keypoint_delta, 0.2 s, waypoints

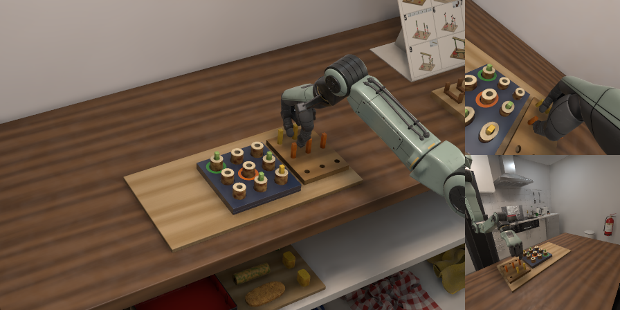R 180 1084 1419, 0 100 0, -48 0 88, 11, tips 19 35 149, 21 77 150, 8 52 89, -13 48 80. Camera 1174, 2 63 78, 100 -3 0

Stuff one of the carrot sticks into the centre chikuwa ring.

R500503499497499505502499497t500501500i500497500m500500500r500500499
